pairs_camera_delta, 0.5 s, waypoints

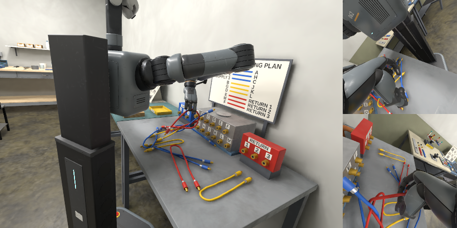R 108 -10 930, -7 88 48, -2 48 -88, 0, tips 18 36 106, 24 52 107, 6 45 63, -14 43 57. L -190 -89 1107, 4 94 35, -10 -34 93, 20, tips 17 -21 107, 26 -71 109, 6 -43 75, -13 -40 67. Base. Camera 1279, 8 -95 -30

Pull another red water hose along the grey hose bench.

R: position x=+0 y=+0 z=+0 rotation rx=+0.4 ry=+0.0 rz=+0.1 thumb thumb_x=+3 thumb_y=+20 thumb_z=-10 index index_x=-1 index_y=-17 index_z=-11 ring ring_x=+0 ring_y=+0 ring_z=+0 | L: position x=+59 y=+69 z=-27 rotation rx=-2.0 ry=-32.6 rz=-5.1 grip=+1 thumb thumb_x=+0 thumb_y=+0 thumb_z=+0 index index_x=+0 index_y=+0 index_z=+0 middle middle_x=+0 middle_y=+0 middle_z=+1 ring ring_x=+0 ring_y=+0 ring_z=+1 | base forward=+0 left=+0 turn_left=+0.0
